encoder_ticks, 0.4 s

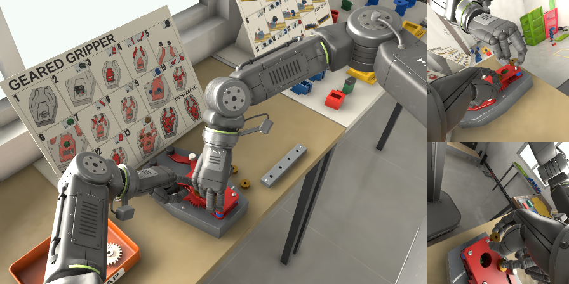R joints 96 36 -104 101 125 -57 -60, 440 -41 93, -1 0 -100, -37 93 0, 17, tips 13 25 104, 19 54 105, 6 54 104, -8 34 48, -18 34 44. L joints 79 22 -90 64 135 -71 -64, 514 2 64, -32 -16 -93, 14 97 -22, 0, tips 27 -65 79, 25 -94 101, 4 -33 54, -8 -31 50, -19 -31 46. Torso joints 605. Base. Camera 199 316 701, 40 -56 -72, -80 -59 1
3139,2462,866,3198,3469,1401,1362,17,13,25,104,19,54,105,6,54,104,-8,34,48,-18,34,44,2949,2294,1027,2775,3583,1236,1315,0,27,-65,79,25,-94,101,4,-33,54,-8,-31,50,-19,-31,46,605,0,0,2048

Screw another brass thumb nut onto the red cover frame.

3127,2470,863,3203,3459,1412,1354,2,14,34,102,19,48,103,5,50,103,-8,34,48,-18,34,44,2950,2292,1023,2773,3578,1237,1317,0,27,-65,79,21,-84,104,4,-33,54,-8,-32,49,-18,-31,46,604,0,0,2048
